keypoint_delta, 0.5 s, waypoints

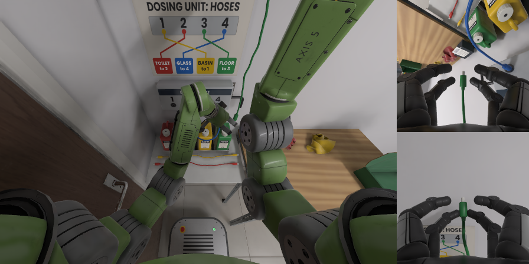R 148 -96 464, -6 -21 98, 100 0 6, 37, tips 18 -27 131, 18 27 131, -18 15 144, -18 -14 144. L 122 427 386, 53 78 35, -55 0 84, 37, tips 18 26 131, 18 -26 131, -18 -23 146, -18 23 146. Base. Head 0 52. Camera 841, 0 79 61, 100 0 0

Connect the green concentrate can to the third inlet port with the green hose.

R501500501504500500495500499t500500500i500499500m500481491r500517492 L528495520492509491487510498t500499500i500501500m500500500r500501500 B500500500 E500500
